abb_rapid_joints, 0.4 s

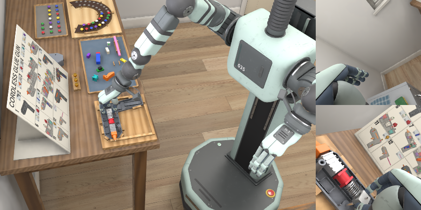R joints 131 -5 -11 108 1 9 22, 546 -272 38, -3 1 -100, 93 -37 -3, 8, tips 13 25 104, 13 53 105, 5 38 53, -9 36 47. L joints 170 61 50 120 79 -17 -37, 418 310 305, 0 0 -100, -100 0 0, 81, tips 13 10 103, 18 -89 104, 3 -89 105, -11 -90 102. Torso joints 665. Base. Camera 1007 569 1096, -44 -53 -73, -80 60 4
T_ROB_R: MoveAbsJ [130.9,-5.4,-10.8,107.6,0.7,9.3,21.9], vmax, fine, tool0;
T_ROB_R: g_MoveTo 7.6;
T_ROB_R: Set_thumb [13.1,25.1,104.2];
T_ROB_R: Set_index [13.4,52.6,104.9];
T_ROB_R: Set_middle [5.4,38.0,53.0];
T_ROB_R: Set_ring [-8.7,35.7,47.3];
T_ROB_L: MoveAbsJ [170.4,60.8,49.6,119.5,79.2,-16.6,-37.0], vmax, fine, tool0;
T_ROB_L: g_MoveTo 80.6;
T_ROB_L: Set_thumb [12.6,10.3,103.3];
T_ROB_L: Set_index [17.7,-89.0,104.3];
T_ROB_L: Set_middle [3.4,-89.5,105.3];
T_ROB_L: Set_ring [-10.6,-90.1,102.1];
Set_torso [664.9];
Set_base [0.0,0.0,0.0];

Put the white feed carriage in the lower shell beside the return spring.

T_ROB_R: MoveAbsJ [131.0,-5.4,-10.7,107.8,0.8,9.4,22.0], vmax, fine, tool0;
T_ROB_R: g_MoveTo 10.3;
T_ROB_R: Set_thumb [12.8,23.1,104.1];
T_ROB_R: Set_index [13.3,53.8,104.9];
T_ROB_R: Set_middle [5.4,38.1,53.1];
T_ROB_R: Set_ring [-8.7,35.7,47.2];
Set_base [0.0,0.1,0.0];
